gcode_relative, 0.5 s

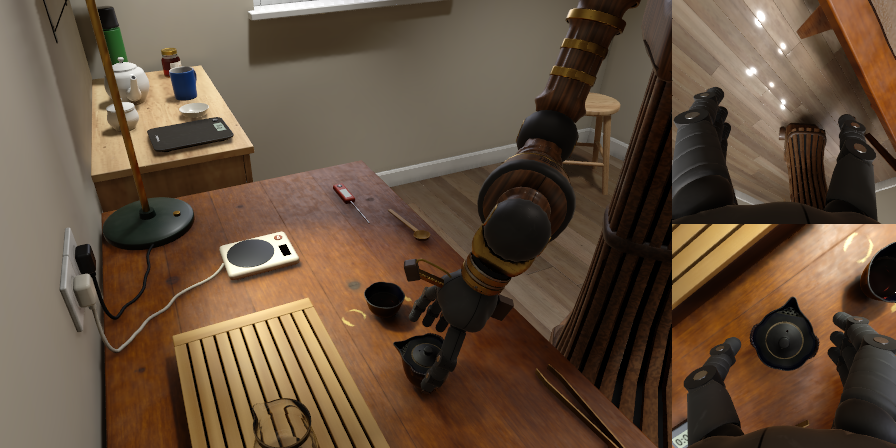R 556 -400 67, 9 -37 -93, -97 -25 1, 106, tips 0 -62 145, 23 62 147, 0 62 147, -23 62 147. L 699 236 95, 0 0 -100, 0 -100 0, 126, tips 0 76 145, 23 -74 147, 0 -74 147, -23 -74 147. Camera 1086 -307 628, -77 -34 -54, -39 92 -3

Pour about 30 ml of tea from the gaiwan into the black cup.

T1 G91 G1 X-0.4 Y-0.5 Z-13.5 A0.0 B0.0 C0.0 S97.1
T1 M100 (thumb) 0.0 0.6 0.5
T1 M100 (index) 0.0 -1.3 -1.0
T1 M100 (middle) 0.0 -1.3 -1.0
T1 M100 (ring) 0.0 -1.3 -1.0
T2 G91 G1 X0.0 Y-0.2 Z0.0
